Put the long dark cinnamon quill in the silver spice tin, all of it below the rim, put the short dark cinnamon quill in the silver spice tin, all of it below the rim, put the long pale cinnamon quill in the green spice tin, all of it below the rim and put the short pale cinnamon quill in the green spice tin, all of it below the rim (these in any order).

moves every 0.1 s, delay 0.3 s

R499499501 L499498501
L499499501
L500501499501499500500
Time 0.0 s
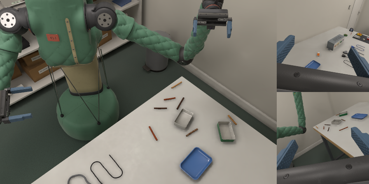C550 R399673381597507525524510403110e295768426 L566630425479507402403511521110e572742524

L503504496502498501500
L506508493503497502500e501499507
L509514490505497503500e502497511
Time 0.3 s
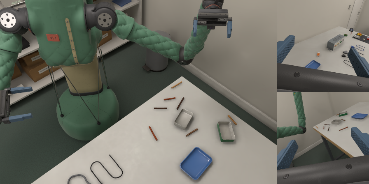C550 R399673381597507525524510403110e295768426 L567630425479507402403511521110e572742524

L512519487506495504500e502497514
L515524484507494504500e502497515
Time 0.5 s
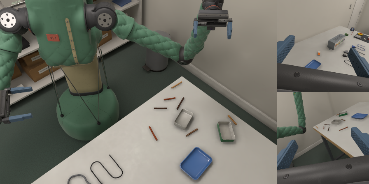C550 R399673381597507525524510403110e295768426 L567631424481508402403510520110e572742525

L517529483508493504500e502496517
L520533482510492504500e504492519
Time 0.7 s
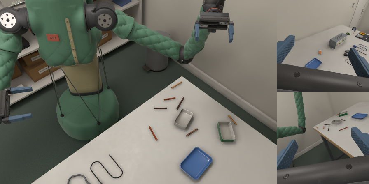C550 R399673381597507525524510403110e295768426 L569634421483511402402507518110e572741527

L522537482510491505500e504491520
L524541482511490505500e504490521
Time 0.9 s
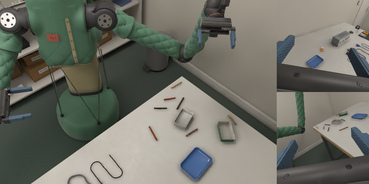C550 R399673381597507525524510403110e295768426 L572639418486516402401503514110e573741530

L524544483511490505500e504489521
L524546485511489504500e505487521
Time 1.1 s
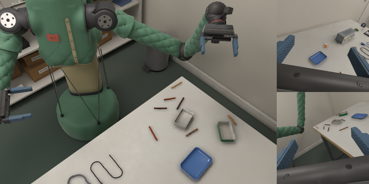C550 R399673381597507525524510403110e295768426 L577646414491522403400500509110e573740534

L525550487511489503500e505486521
L526550489511489502500e505485519
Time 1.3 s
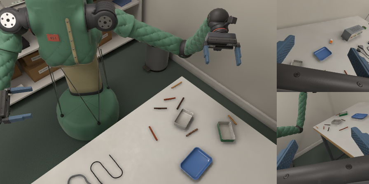C550 R399673381597507525524510403110e295768426 L582655410496529404400495502110e574738539

L525549492511489502500e505484517
L523550495510489502500e504485516
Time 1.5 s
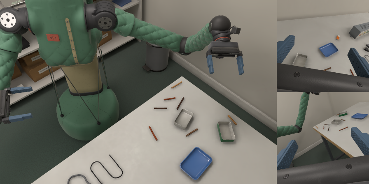C550 R399673381597507525524510403110e295768426 L587665406502536407400492494110e575736543

L523547497510489501500e505483515
L521545499509490500500e505482513
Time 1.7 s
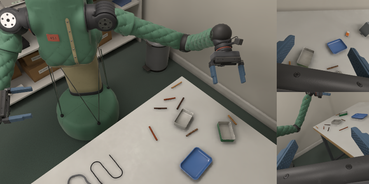C550 R399673381597507525524510403110e295768426 L593676403509544411401492486110e576733547

L519543501508491500500e505483511
L518539503508492499500e505483509
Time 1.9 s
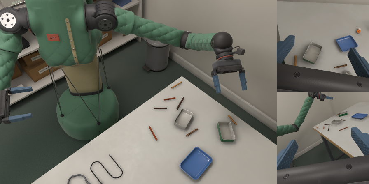C550 R399673381597507525524510403110e295768426 L598687402515551415403491478110e576731551

L516534504507493499500e505483507
L513529504506494499500e504486505
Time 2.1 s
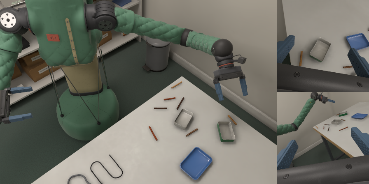C550 R399673381597507525524510403110e295768426 L603697401521556420405493470110e577728554

L510524504505495499500e503489503
L508519504504496499500e503490502
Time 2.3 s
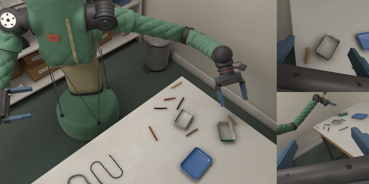C550 R399673381597507525524510403110e295768426 L607705402525560424407495465110e578725556

L506513504503497499500e503491501
L503507503e503493499
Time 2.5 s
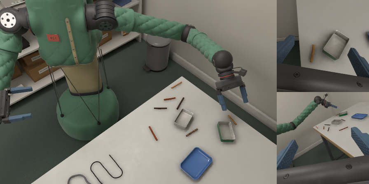C550 R399673381597507525524510403110e295768426 L609711402528563427408497461110e578723558

hold
L499499501
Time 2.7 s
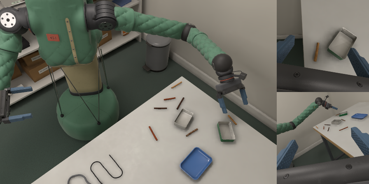C550 R399673381597507525524510403110e295768426 L612717403532565431409499458110e578722559

hold
hold
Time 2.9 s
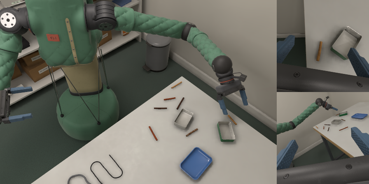C550 R399673381597507525524510403110e295768426 L613719403533566432410500456110e579721559

hold
hold
L499496501
L498495502
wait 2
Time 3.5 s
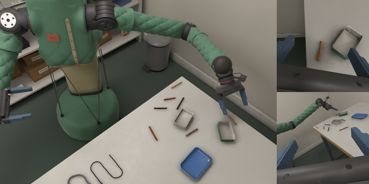C550 R399673381597507525524510403110e295768426 L613719403533566432410500456110e579721560

hold
L499500499500500500460
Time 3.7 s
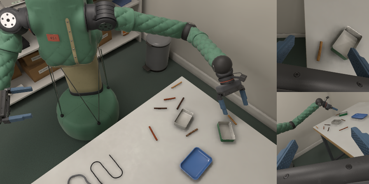C550 R399673381597507525524510403110e295768426 L613719403533566432410500456110e579721560

L500501498500500500460
L501503497500500500460
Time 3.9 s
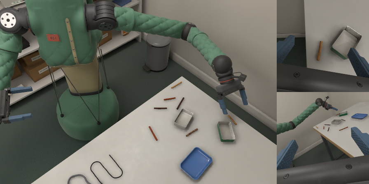C550 R399673381597507525524510403110e295768426 L613718403533566432410500456110e579721560

L501504496500500500460
L501506495500500500460
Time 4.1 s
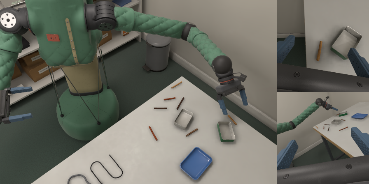C550 R399673381597507525524510403110e295768426 L613719403533566432410500456106e579721559

L501508495499500500465
L501509495
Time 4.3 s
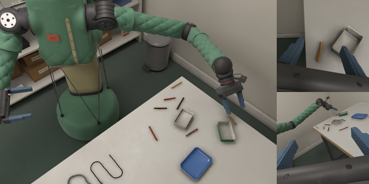C550 R399673381597507525524510403110e295768426 L613720402533566433410500456074e579721559

L501510496
L501510497
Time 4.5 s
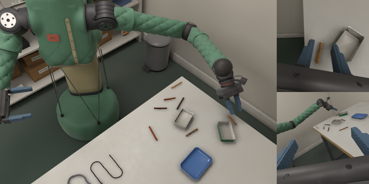C550 R399673381597507525524510403110e295768426 L614722401533566433410500456024e579720558

L500511498
L499512499
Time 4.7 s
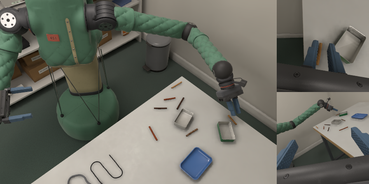C550 R399673381597507525524510403110e295768426 L614724400533566432410499456020e579720558

L499513500
L499513501e501497499
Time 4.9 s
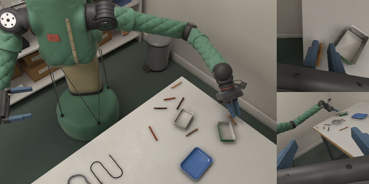C550 R399673381597507525524510403110e295768426 L614727399533566432410500456020e579720558

L499512501500500499496
L498508501
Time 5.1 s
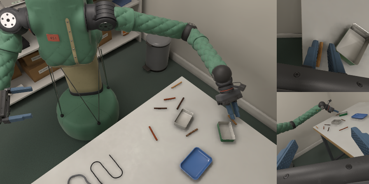C550 R399673381597507525524510403110e295768426 L614730399533566432410500456020e579721558

L498505501500500500500
hold
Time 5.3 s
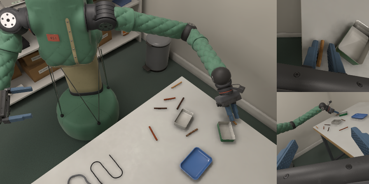C550 R399673381597507525524510403110e295768426 L615733398533566432410500456020e579722558

hold
L499497501500500500491
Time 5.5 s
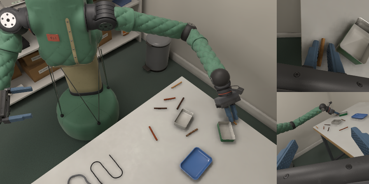C550 R399673381597507525524510403110e295768426 L614735399533566432410500456016e579722559

hold
hold
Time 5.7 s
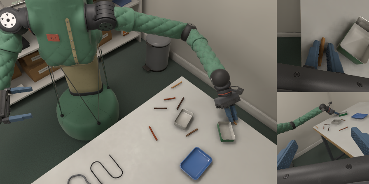C550 R399673381597507525524510403110e295768426 L614736398533566432410500456016e578722559

L499498501
L499498501500500500497
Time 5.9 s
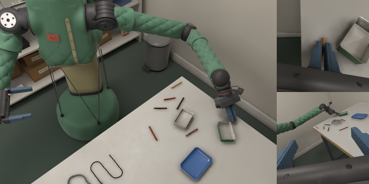C550 R399673381597507525524510403110e295768426 L614735398533566432410500456007e578722559

hold
hold
L499485501500500500508
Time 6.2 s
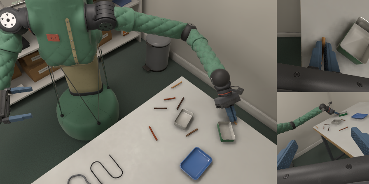C550 R399673381597507525524510403110e295768426 L614735398533566432410500456007e578722559

L499472501
L498463500500501500500
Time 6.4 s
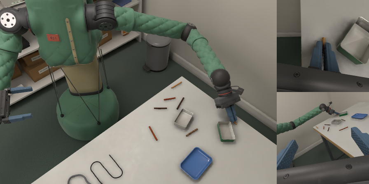C550 R399673381597507525524510403110e295768426 L614735399533566432410500456006e579722559

L496464499500502500500
L493470495500505500500
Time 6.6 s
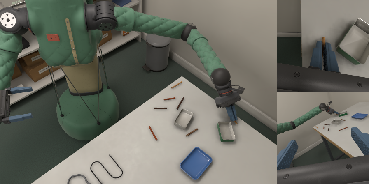C550 R399673381597507525524510403110e295768426 L614732399533566432410500456006e579722559

L490480492500509500500
L486492489500514499500e506483493
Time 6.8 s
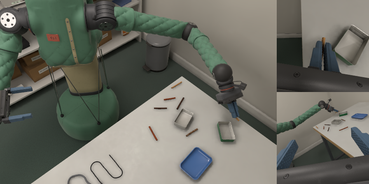C550 R399673381597507525524510403110e295768426 L614725398532566432410500457006e579720558

L483500487499517500500
L481504485499517500500
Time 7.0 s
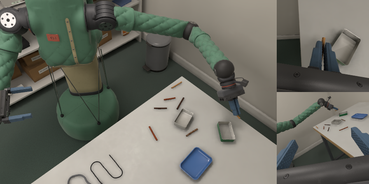C550 R399673381597507525524510403110e295768426 L613720397529566431408500461006e581717556

L481505485499517500500
L483504486500516500500
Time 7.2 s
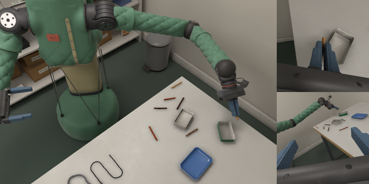C550 R399673381597507525524510403110e295768426 L610719394522566428404501471006e581715555

L485504489500514500500
L489502493500510500500
